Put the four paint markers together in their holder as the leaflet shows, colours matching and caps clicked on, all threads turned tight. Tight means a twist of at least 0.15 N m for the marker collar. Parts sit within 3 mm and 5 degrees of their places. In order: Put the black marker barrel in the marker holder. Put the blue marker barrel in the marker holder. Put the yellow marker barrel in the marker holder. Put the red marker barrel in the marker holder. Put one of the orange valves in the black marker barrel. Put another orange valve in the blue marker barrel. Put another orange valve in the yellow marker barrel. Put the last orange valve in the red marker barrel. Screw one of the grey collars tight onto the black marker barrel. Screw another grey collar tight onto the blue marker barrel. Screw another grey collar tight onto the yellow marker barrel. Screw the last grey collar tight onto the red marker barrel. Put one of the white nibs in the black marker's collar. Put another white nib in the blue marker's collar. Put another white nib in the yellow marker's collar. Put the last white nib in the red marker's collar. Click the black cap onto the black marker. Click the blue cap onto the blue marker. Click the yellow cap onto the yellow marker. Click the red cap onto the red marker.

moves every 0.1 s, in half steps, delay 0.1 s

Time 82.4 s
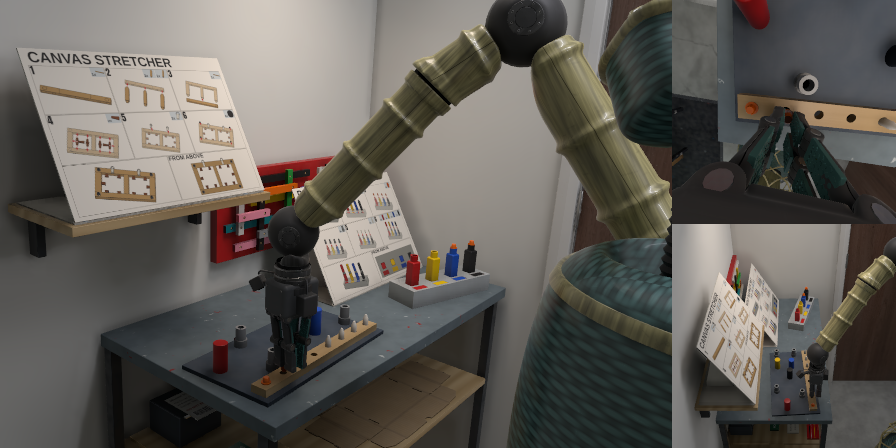C515 R484629499500600500571500570011e568487487

R540450561500502500500
R553462578
R558472584e562488546
R557478587e560492547
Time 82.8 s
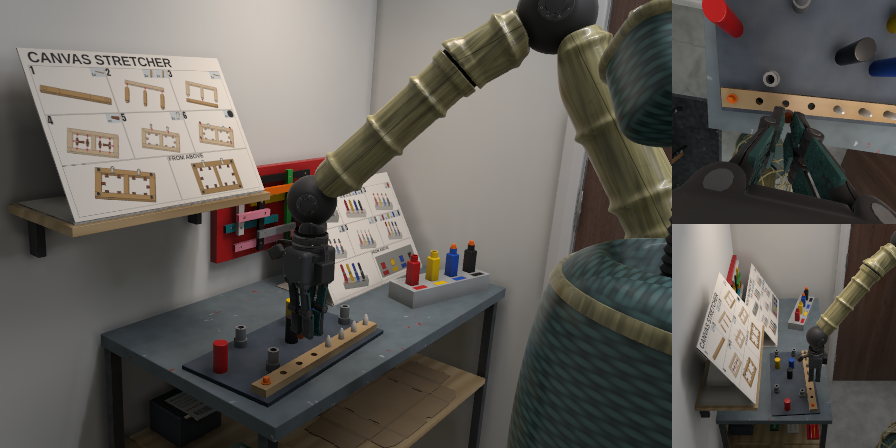C515 R493617513500600499572501570011e584481495

R557480587e558494541
R560482588502502499500e557496539
R562482587
R559480586
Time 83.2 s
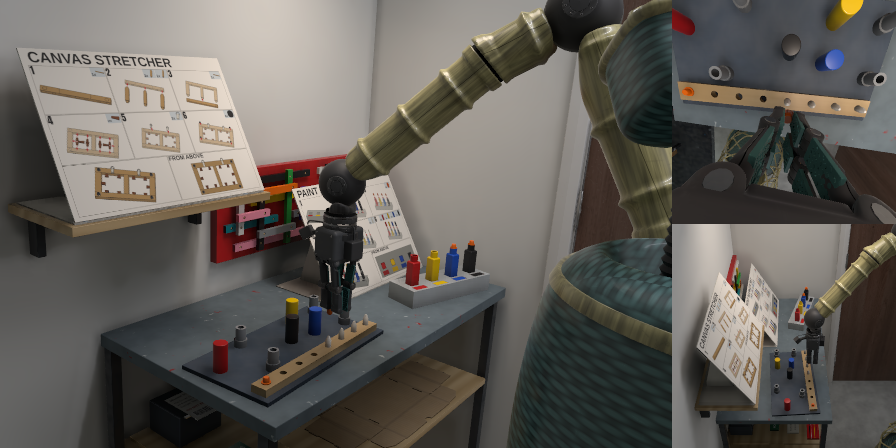C515 R505613530499600500572501569011e594480502

R559480586
R559480586
R558480589
R558480589499502498500e554508536
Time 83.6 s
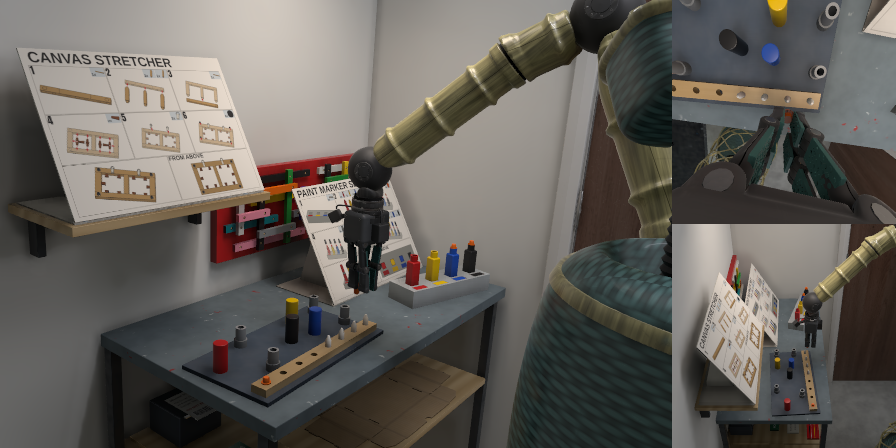C515 R518609549499600500572501569011e607481509

R559482586e554510536
R559482586502502499500e550512532
R557482587e548512528
R557480587e546514529
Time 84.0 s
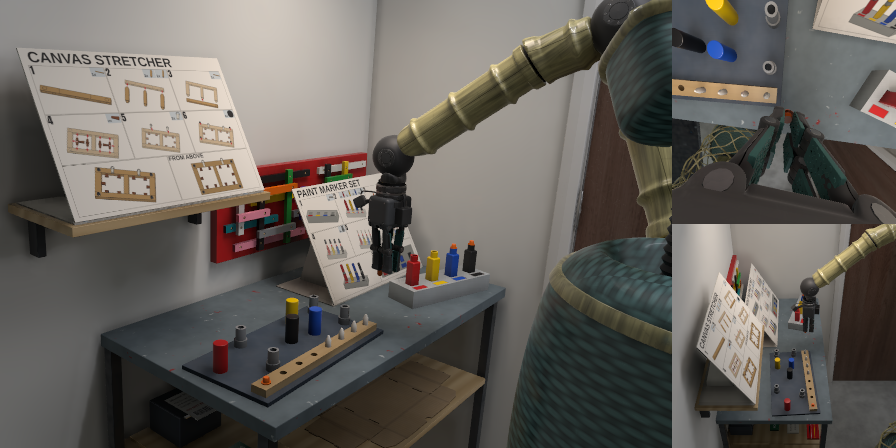C515 R533605570500600499573501568011e622484519

R557480587e544514529
R560480588502502499500e542516528
R559480586
R559482586
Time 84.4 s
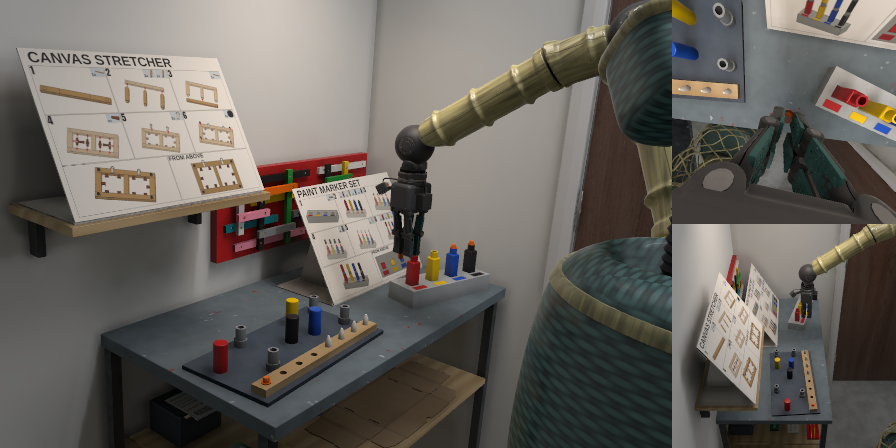C515 R547600589500600500574500568011e632487525

R557482587499502498500
R557482587
R556484585e532526530
R553490576
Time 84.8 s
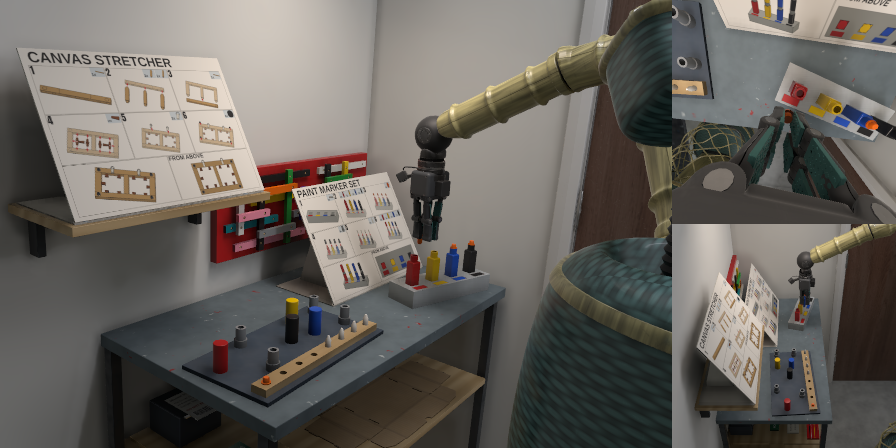C515 R560596608500600499574501567011e639493532

R544500564
R529516544502502499500
R517528526
R506528510
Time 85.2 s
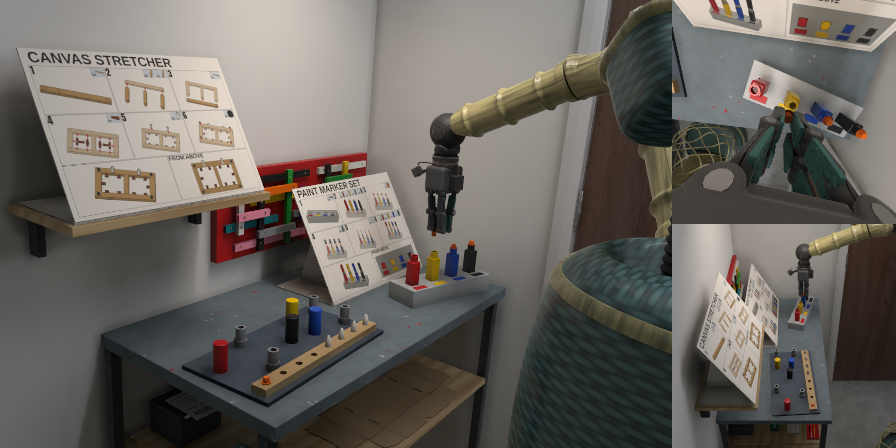C515 R569598621500600499575500566011e641497537

R501520502
hold
R498502496
hold
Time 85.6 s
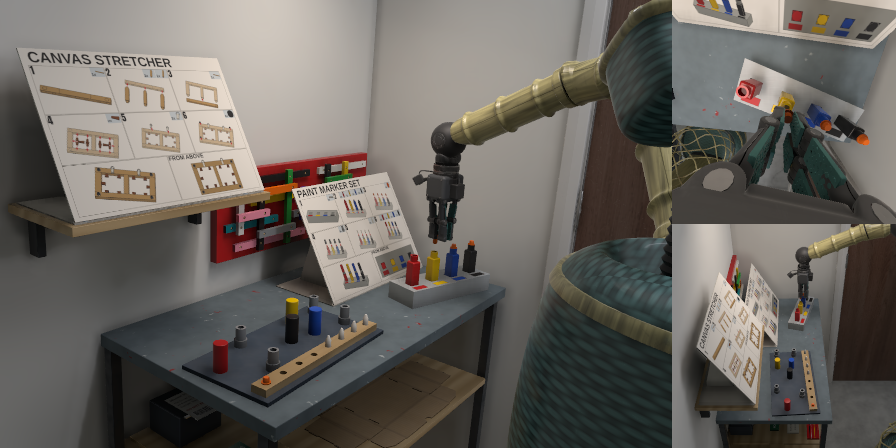C515 R569602621500600500575500566011e641498537

hold
hold
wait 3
R500506500
R502514499
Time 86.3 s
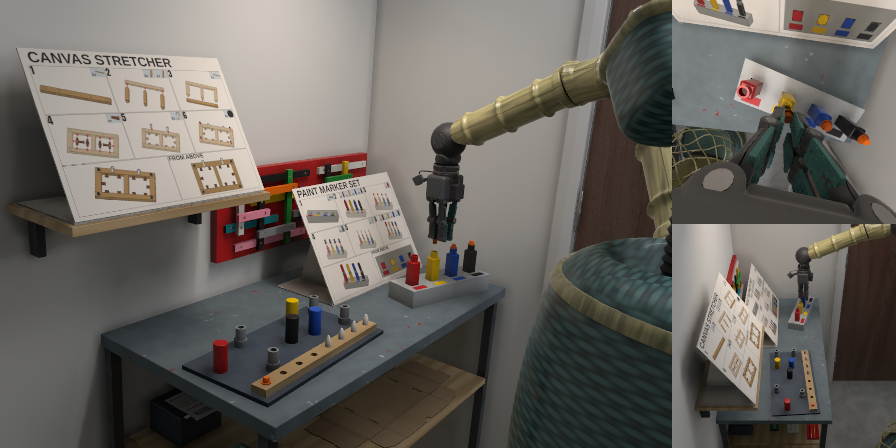C515 R569602621500600500575500566011e641498538

R502522499
R499526498
R499520498
R499512498
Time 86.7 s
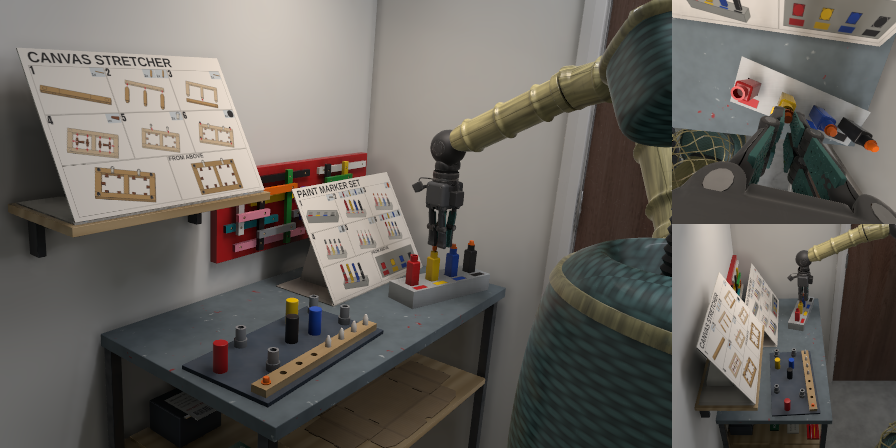C515 R569608621500600500575500566011e640499539

Re509506505
R500500500
hold
hold
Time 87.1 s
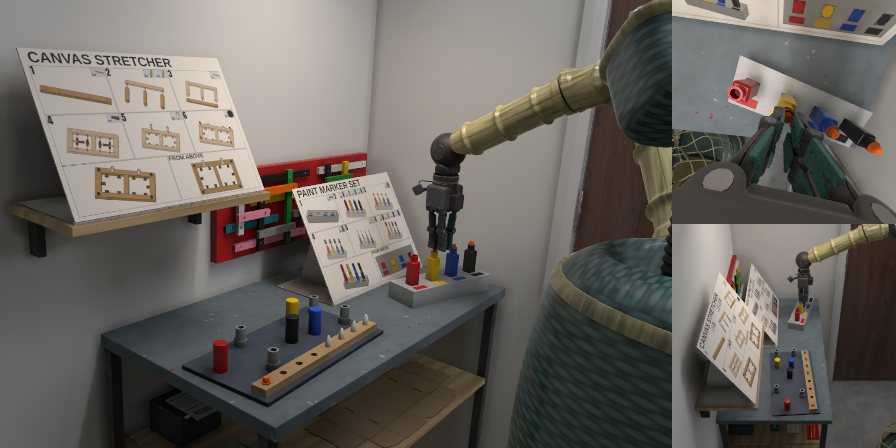C515 R569608622500600500575500566011e641500540

hold
hold
R499498498
R498498496
hold
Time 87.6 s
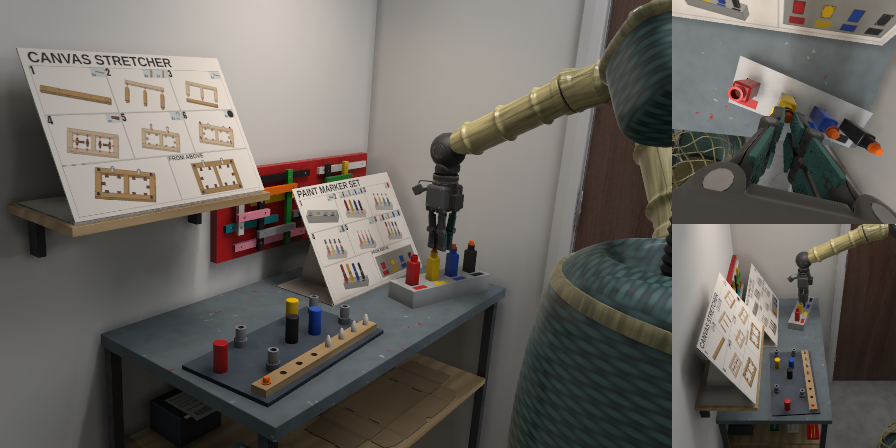C515 R569608621500600500575500566011e641500540

hold
hold
R500504500
R500510500
R499510498
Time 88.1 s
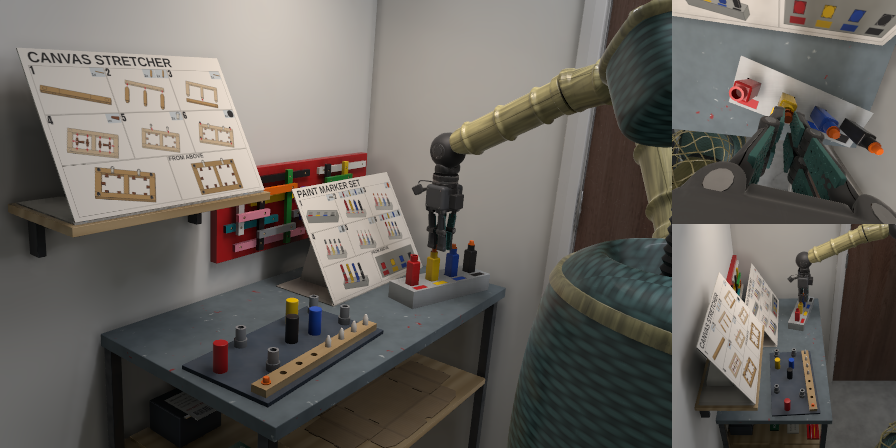C515 R569609621500600500575500566011e641500540

R499506498500500500513
hold
hold
hold
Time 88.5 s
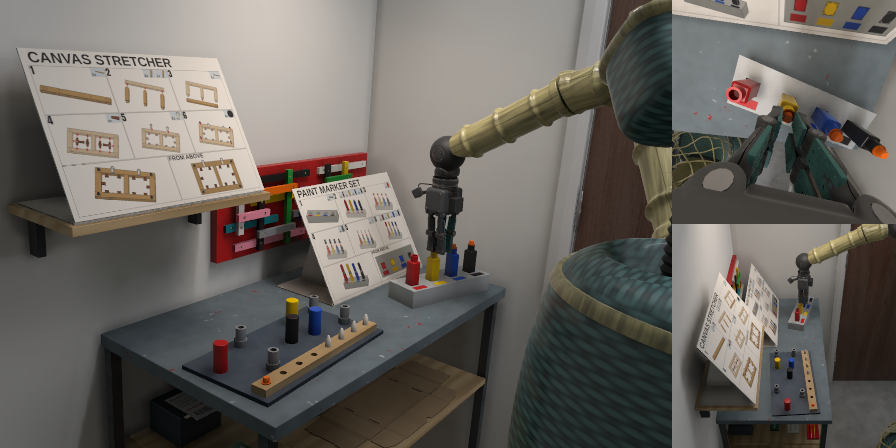C515 R569610621500600500575500566024e641500540

R500496500
R499486498
R494474491
R478468472
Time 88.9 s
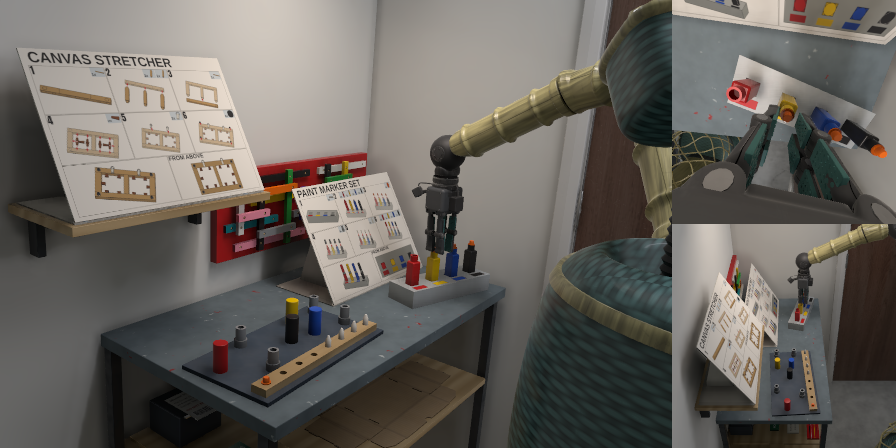C515 R569609621500600500575500566024e641500540

R462470449
R447482429500498500500
R438496417
R437506414e466474471
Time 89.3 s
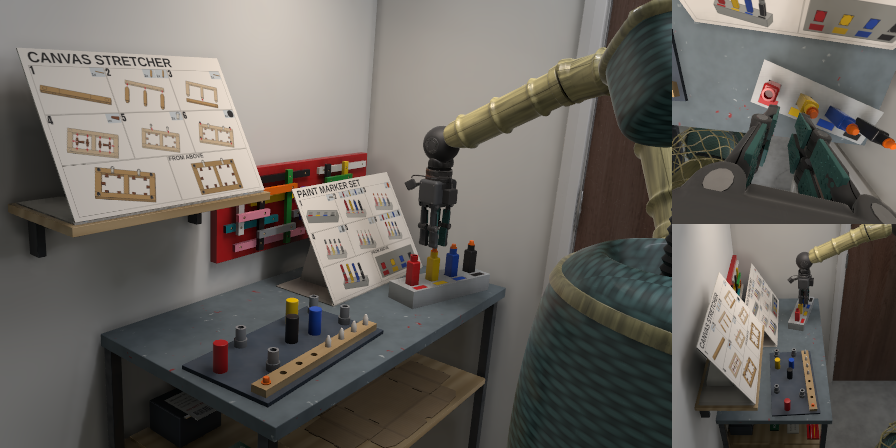C515 R562603611500600500575500567024e638495534

R437512414500498500500e465478473
R437512414e462480475
R437512414e459482474
R435510414e456484471
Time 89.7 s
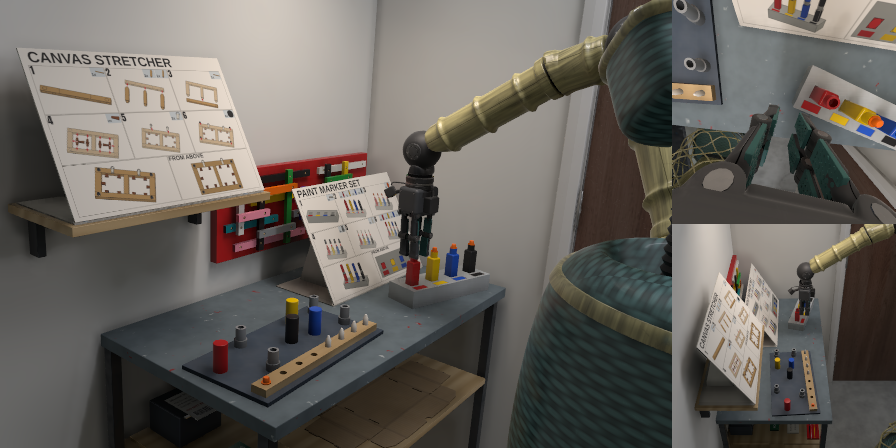C515 R547606593500600500574500567024e629489528

R435512414e454484471
R437512414e452486472
R437512414498498501500
R437512415
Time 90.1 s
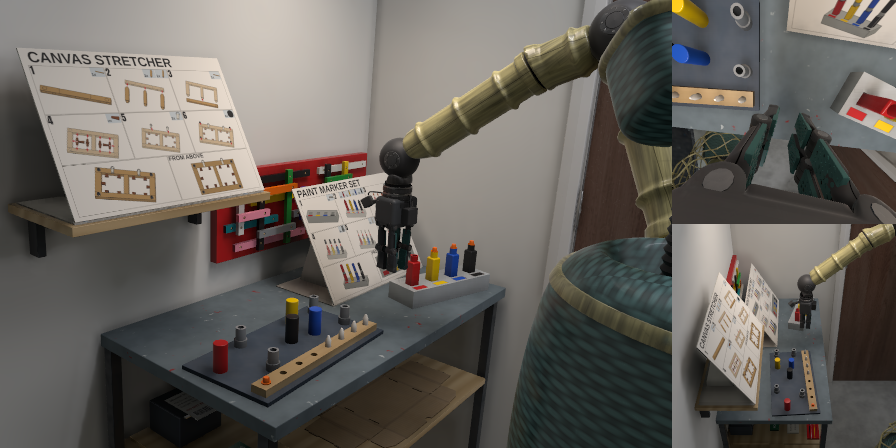C515 R533608574500600500574500567024e618485521

R436512416
R435512414500498500500
R437512414e449494469
R437512414
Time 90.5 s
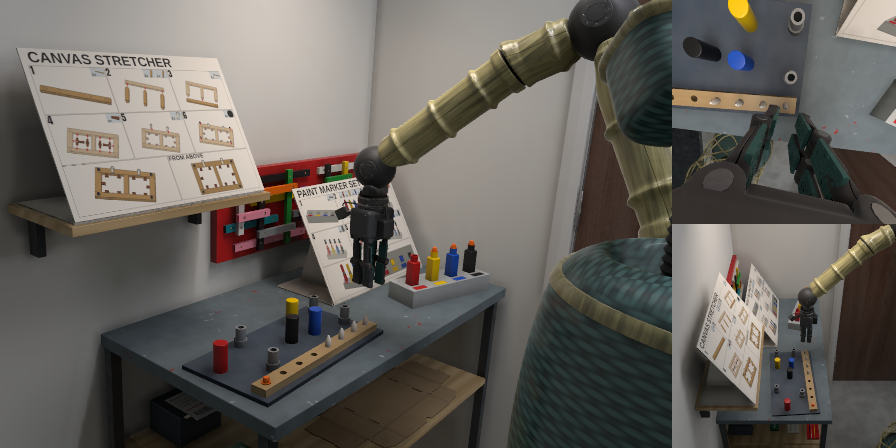C515 R517611554501600500573499569024e603483512

R437512415
R435510414
R435510414499498503500
R436512416
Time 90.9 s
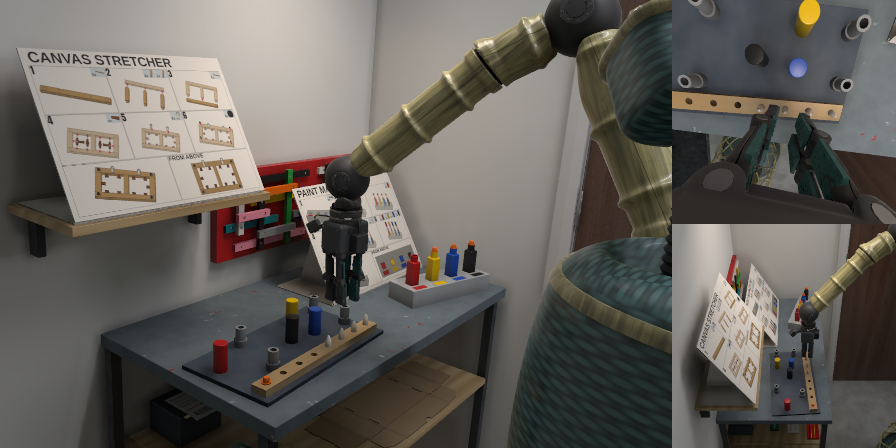C515 R503614535501600500573499569024e590482503

R437512415e447508465
R435512414500498500500e446510464
R437512415
R437512415
